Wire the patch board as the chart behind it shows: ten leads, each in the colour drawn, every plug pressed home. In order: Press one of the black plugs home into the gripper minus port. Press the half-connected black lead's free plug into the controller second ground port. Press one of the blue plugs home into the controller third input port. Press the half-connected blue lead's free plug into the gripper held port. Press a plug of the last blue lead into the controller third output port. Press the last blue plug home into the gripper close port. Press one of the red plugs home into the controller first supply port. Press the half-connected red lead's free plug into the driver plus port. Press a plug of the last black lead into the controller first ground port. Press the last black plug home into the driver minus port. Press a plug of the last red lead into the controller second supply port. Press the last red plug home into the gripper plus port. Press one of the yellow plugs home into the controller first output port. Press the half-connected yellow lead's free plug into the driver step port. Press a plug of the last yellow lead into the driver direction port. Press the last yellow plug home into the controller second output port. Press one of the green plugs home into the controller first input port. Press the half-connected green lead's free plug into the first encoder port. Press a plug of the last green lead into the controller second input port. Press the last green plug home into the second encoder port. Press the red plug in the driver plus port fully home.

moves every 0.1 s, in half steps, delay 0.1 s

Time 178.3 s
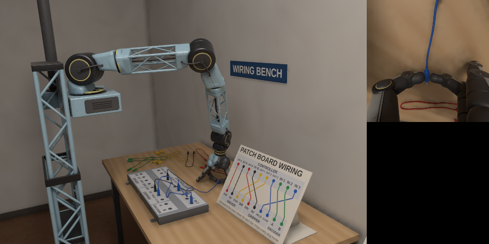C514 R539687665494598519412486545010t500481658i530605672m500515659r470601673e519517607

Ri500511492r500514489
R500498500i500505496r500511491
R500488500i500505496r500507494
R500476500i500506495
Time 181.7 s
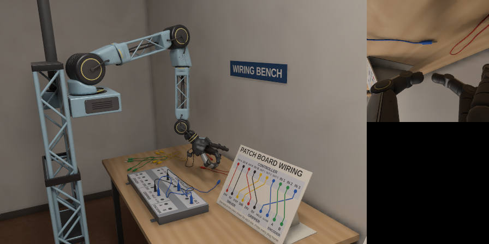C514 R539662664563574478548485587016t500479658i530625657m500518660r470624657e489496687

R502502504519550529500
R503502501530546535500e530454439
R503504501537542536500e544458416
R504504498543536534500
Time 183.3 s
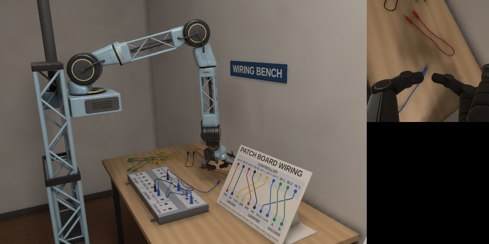C514 R539667663518580558598486488016t500479658i530625657m500518660r470624657e516500618

R496552502527536493500
R496558502515524494500
R498552501508514494500
R501536502505508496500
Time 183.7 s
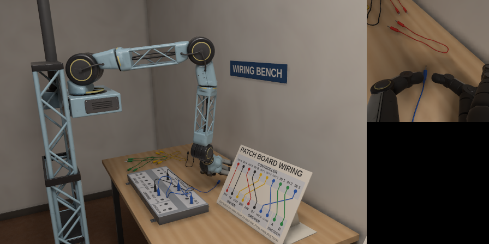C514 R539676662533569564593487466016t500479658i530625657m500518660r470624657e519514612

R500520500502506499500
R500508500
hold
hold
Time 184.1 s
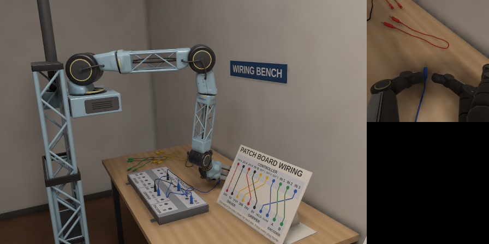C514 R539681662537568564591486461016t500479658i530625657m500518660r470624657e519520612

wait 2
R501500502
R503502507
R502502510
R502504510499498498500
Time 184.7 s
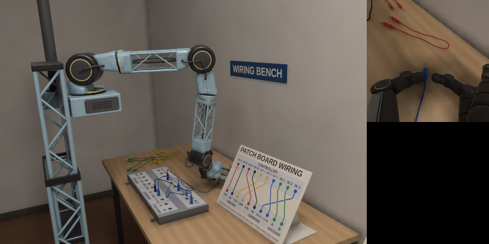C514 R540682663537568564591486461016t500479658i530625657m500518660r470624657e519520612

R501506508
R501508506
R500510504
R501510502
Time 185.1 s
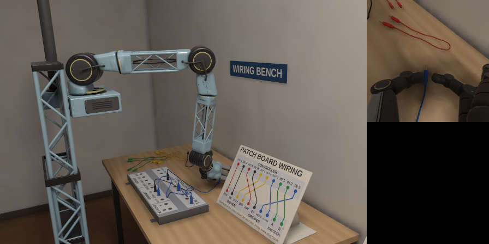C514 R540683665537568564591485462016t500479658i530625657m500518660r470624657e519522614

R500510500
R500510500
R500512500
R500512500
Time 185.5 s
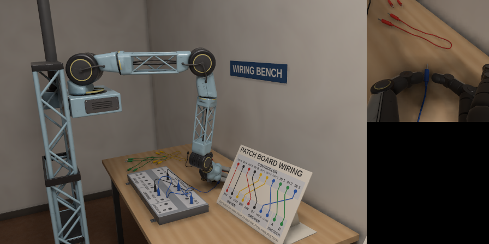C514 R540685665537568564591485462016t500479658i530625657m500518660r470624657e519524614

R499512498e500510491
R499510498
R500510500
R500500500t500500501m500500501
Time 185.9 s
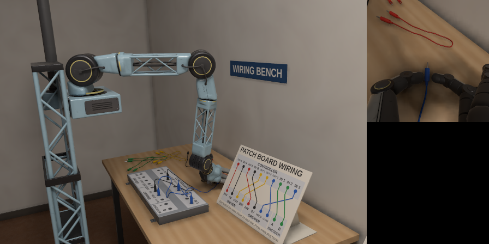C514 R540687665537568564591486462015t500480657i530625657m500518660r470624657e519526613

hold
hold
hold
hold
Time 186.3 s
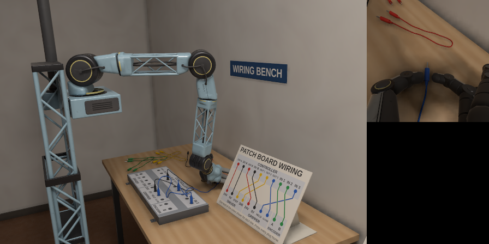C514 R540687665537568564591486462015t500480658i530625657m500518660r470624657e519526613

hold
R500504500m500499499
R500506500t500502499i500498502m500495498r500498502
R500508500t500506498i500493506m500490495r500494505
Rt500509496i500493506m500485492r500493506
Rt500511495i500492506m500485491r500492506
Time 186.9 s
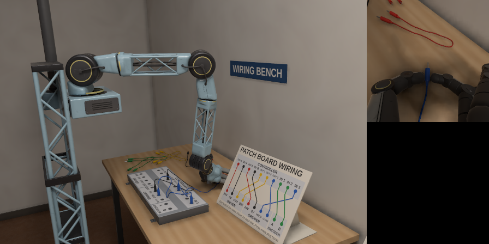C514 R540687665537568564591486462006t500482656i530621660m500512657r470622659e519526613

Ri500492506m500486493r500492506
Rt500511495i500492506
R500504500i500492505m500485493r500492506
R500496500t500512495i500492505m500485492
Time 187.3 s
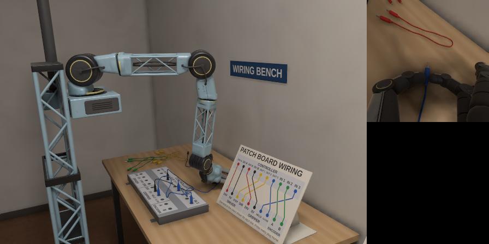C514 R540687665537568563591485462005t500483657i530613666m500512658r470619661e519526613

R501486502i500492505m500484491r500492506
R499472503i500492505m500483490r500492505
R500458500503500501500t500512493i500492504r500492505
R502454499t500509495i500494503m500487493r500492505
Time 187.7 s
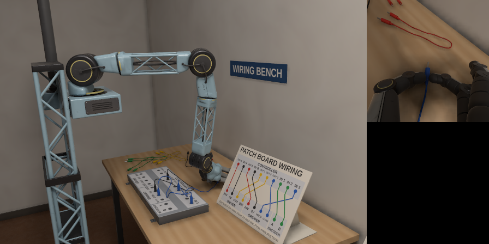C514 R540685665537568563591485462004t500484658i530603672m500512659r470611667e519523614

R500460500t500506497i500495502m500492496r500492505
R501476502i500496502r500492505
Rr500491504
hold
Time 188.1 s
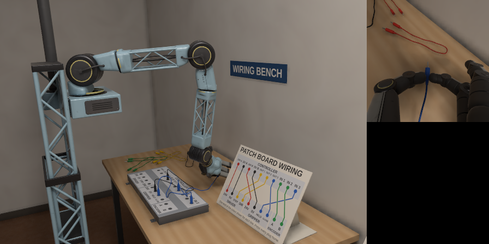C514 R540677665537567564591486462004t500484658i530596676m500512659r470602673e519516613

hold
R499480498500498500500t500507496m500488494r500499501
R497454499t500508495m500488493
R497422497498496501500t500509495m500486492
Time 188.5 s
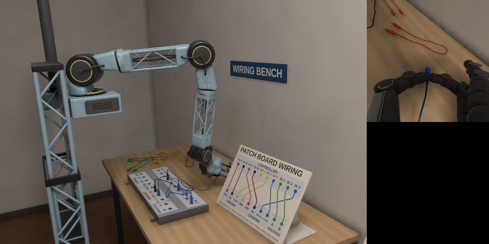C514 R540675665537567564592486463004t500484658i530595677m500512659r470595676e519514613

R493400494496492502500t500508495m500488493r500499500e483394490
R494386492496488502500t500510494m500485491
R492384491495486504500t500512492m500482488
R485396487490478507500t500514491m500479486
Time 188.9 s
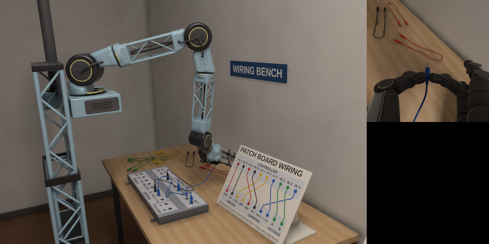C514 R538653663533569564594485468004t500484658i530595677m500512660r470594676e513487612

R479414481482466510500t500515490m500477484e455386522
R474438476475460513500t500517489m500474482e455406552
R478462479471462515500e462430564
R481480482469464514500t500518488m500473482
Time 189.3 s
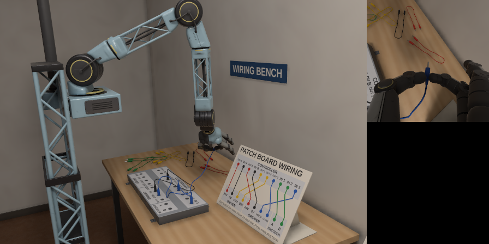C514 R534638660516578561599488489004t500484658i530594677m500512659r470595676e506470617

R483490481467466514500
R484492483466466512500
R485492487466466508500
R485494487466466508500
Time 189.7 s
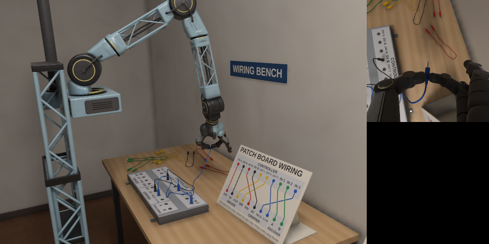C514 R529634656493591541598499518004t500484659i530594677m500511660r470595676e498462638

R485494485466466506500
R484496487463464505500
R484496489462462503500e454508609
R484496489461456501500e455506592
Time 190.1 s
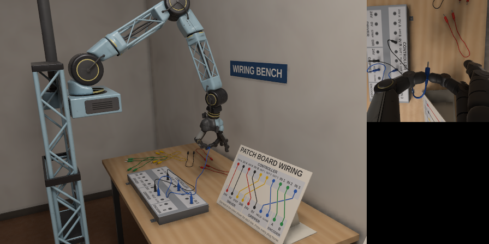C514 R525633653483597520592508537004t500484659i530594677m500511660r470595676e492462655

R484496487461452500500e452508586
R484496487457448497500e448512590
R483496492456442495500e442514593
R486496493460440493500e438518594
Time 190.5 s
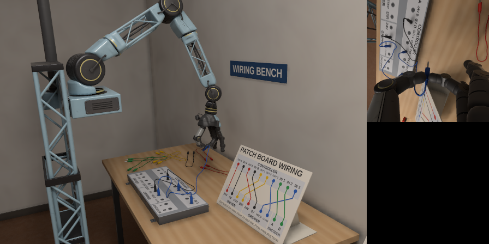C514 R522632649482598487576522561004t500484659i530594677m500511660r470595676e484463672

R486498493465442494500e434522594
R487500495471444493500
R487500495474442491500
R483500492478436490500
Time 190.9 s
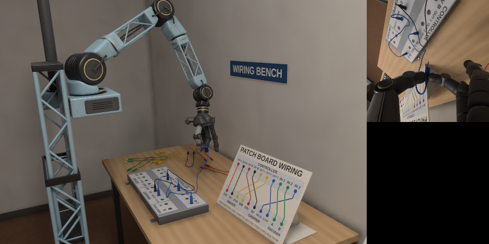C514 R519632647497592460547536580004t500484659i530594677m500511660r470595676e471466689

R480498489483430490500
R479500481493428494500
R480500474504428498500
R484500463514434503500
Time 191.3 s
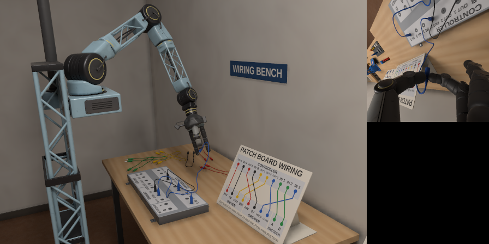C514 R516632645523587456508544590004t500484659i530594677m500511660r470595676e454471706

R489500459523442508500e540488467
R496502456526446510500e573486442
R495504454528456510500e589492429
R493502453529466507500e593498423
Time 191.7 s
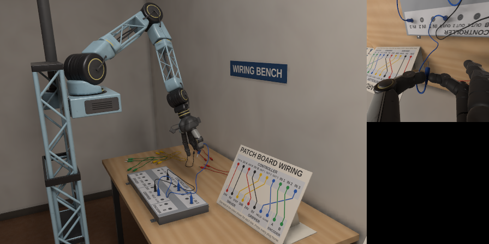C514 R513632638534592481467530589004t500484659i530594677m500511660r470595676e460469701

R490502452531470506500e591512428
R490502452531472506500e588528431
R488504453531472506500e591532423
R480504450530472504500e596536406
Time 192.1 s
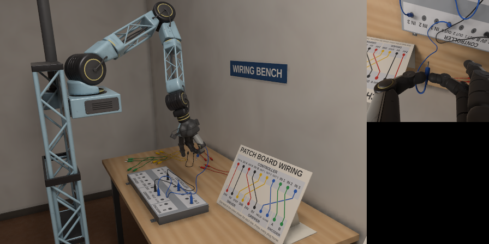C514 R512632629531595508446511583004t500484659i530594677m500511660r470595676e478471687

R473506448530472500500
R471506447532472499500
R471506449534472498500
R462508449533466496500
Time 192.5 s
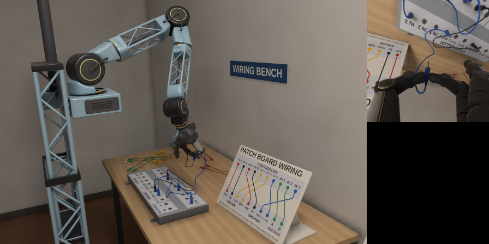C514 R506633620526590533430494571004t500484659i530594677m500511660r470595676e496479667

R454510448534460494500
R444512450534456494500
R428516455534446492500
R413522461529436487500e541598413
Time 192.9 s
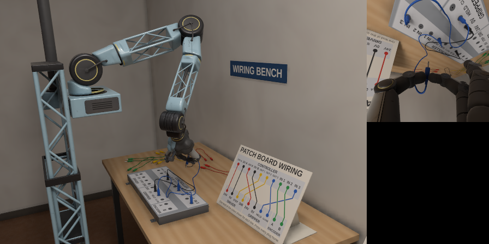C514 R497634610517579559413484547004t500484659i530594677m500511660r470595676e511493641

R403544472523438482500e530610434
R400570485516444478500e522618451
R415592495509460481500e514616468
R438600503502476484500
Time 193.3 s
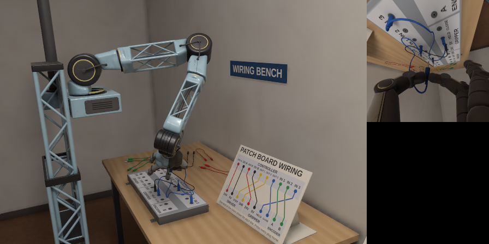C514 R475646605496567574400494500004t500484659i530594677m500511660r470595676e518521624

R458590509499488487500
R471572508497494493500
R486550504e497542503
R496530502497500499500e498526510
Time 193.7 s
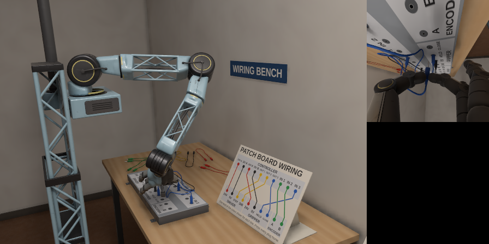C514 R467662607494567574400501491004t500484659i530594677m500511660r470595676e518534621

R499514503e499512507
Rt500516489i500499500m500478485r500498501e499504503
Rt500513491i500496501m500483489r500495502
Rt500510494m500488493
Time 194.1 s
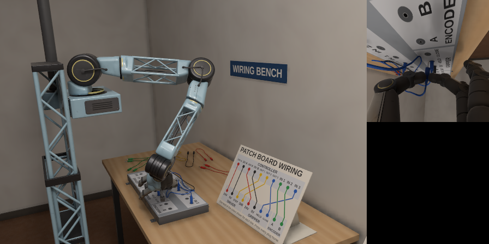C514 R467666607495568573400502491004t500484659i530594677m500511660r470594676e518538622

Ri500499500r500499501
Ri500502499r500502500
hold
hold
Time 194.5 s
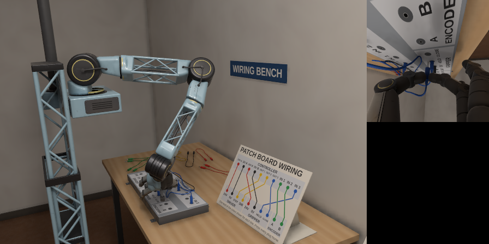C514 R467666607495568573400502491004t500484659i530592677m500512660r470593677e518538622

R501502497i500502499r500501499
R502506495499500498500
R501508493500500496500
R500510496500500496500
R500510496
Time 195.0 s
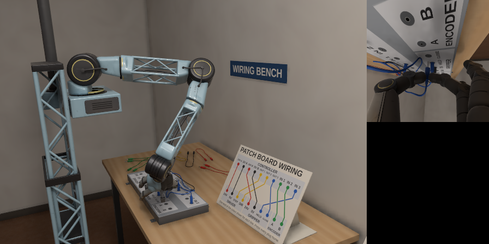C514 R467667606496568573400503491004t500484659i530594676m500512660r470594677e518539621

R501510497
R499512498
R499512498
R500512500
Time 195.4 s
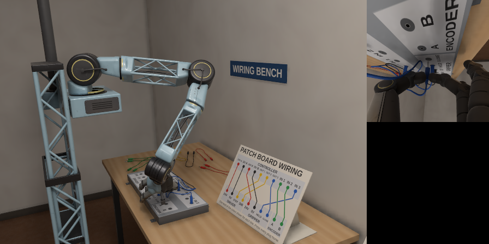C514 R467669605496568573400504491004t500484659i530594676m500512660r470594676e518541620

R500512500
R500510500
hold
hold
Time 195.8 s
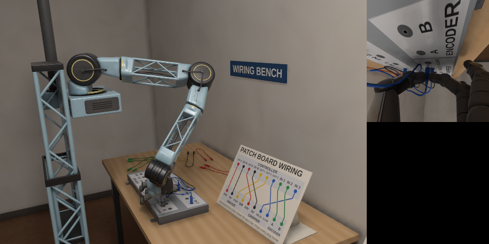C514 R467672605496568573400504491004t500484659i530594676m500512660r470594676e518542619

Rt500510494m500486492
R500504500t500512493m500483490r500501500
R500506500t500514492i500501500m500480488
R500508500t500516490m500478485
R500510500t500517489m500477484
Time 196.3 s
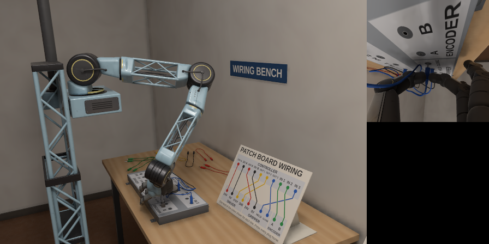C514 R467672605496568573400504491004t500484659i530594676m500512660r470595676e518543619

Rt500513491i500505498m500481488r500505497
R498502501t500504496i500518490m500493495r500517491
R499500503t500497499i500522487m500504499r500517491
Rt500495500i500520486m500507500r500520487
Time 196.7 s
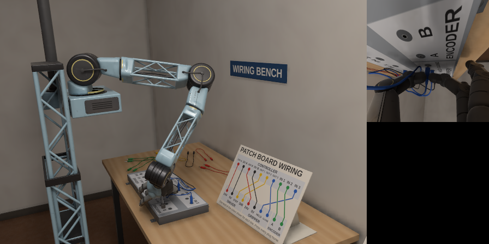C514 R467673605496568573400504491004t500484659i530601673m500512660r470601673e517544619

R500500504t500494500i500515489m500508501r500513490
R499500507t500496500m500505501r500510492
R500502509t500499499m500501500r500507494
R500502509t500503500m500499500
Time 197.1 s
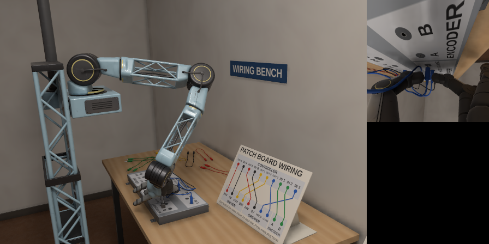C514 R467673606496568573400504491016t500479658i530623658m500519660r470621660e517543620

Rt500506500m500495500
R499502503
Rt500504500m500495500
R500502500t500501499m500497498
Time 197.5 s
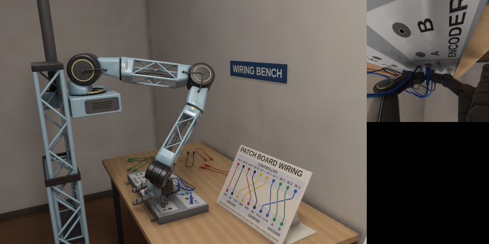C514 R467674608496568573400504491009t500483658i530625657m500516660r470625657e517543620

R500504500t500508495i500496504m500486492r500497503
R500508500t500514490i500493506m500476484r500493506
R500510500t500517489i500493506m500472481r500491508
R500514500i500492506m500473482r500492506
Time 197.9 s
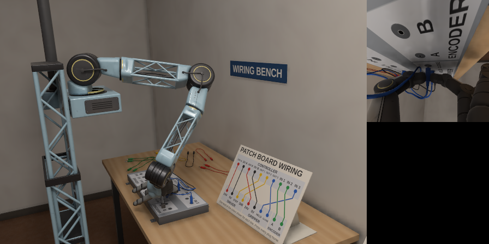C514 R467675608496568573400504491005t500485656i530620661m500514659r470620661e517544620

R500518500i500492506m500473483r500492506
R500520500i500492506r500493505
R497522499i500492505
R497522499i500492505
